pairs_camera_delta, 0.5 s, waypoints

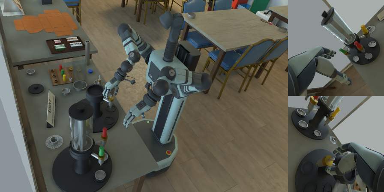R -197 -4 1404, -15 73 66, -80 30 -51, 44, tips 13 11 104, 20 68 105, 5 67 105, -8 34 56. L -45 109 1074, -16 73 67, 84 -26 48, 81, tips 13 10 103, 18 -89 104, 3 -89 105, -11 -90 102. Base. Camera 1939, 16 -73 -66

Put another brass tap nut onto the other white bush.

R: position x=-113 y=-140 z=+50 rotation rx=-1.0 ry=+3.9 rz=+4.1 grip=+1 thumb thumb_x=+0 thumb_y=+0 thumb_z=+0 index index_x=+0 index_y=+0 index_z=+0 middle middle_x=+0 middle_y=+0 middle_z=+0 ring ring_x=+0 ring_y=+0 ring_z=+0 | L: position x=+0 y=-1 z=+0 rotation rx=-0.1 ry=+0.0 rz=+0.0 | base forward=+0 left=+0 turn_left=+0.0
